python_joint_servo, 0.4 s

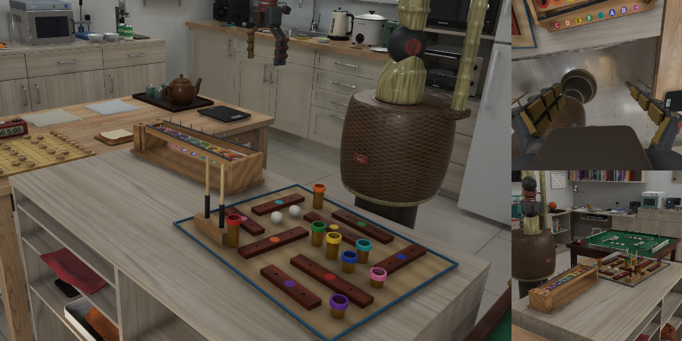R joints 37 -1 22 106 0 53 -37, 406 -286 318, 0 0 -100, 0 -100 0, 132. Torso joints 262. Base. Camera 1504 949 607, -61 -70 -38, -76 64 5
arm.servo_j([0.648, -0.009, 0.378, 1.845, 0.001, 0.927, -0.649])
arm.gripper.move(0.132)
torso.move(0.262)
base.move(0.000, 0.000, 0.000)

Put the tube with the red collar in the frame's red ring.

arm.servo_j([0.648, -0.008, 0.378, 1.845, 0.000, 0.928, -0.648])
base.move(0.059, 0.002, 0.000)
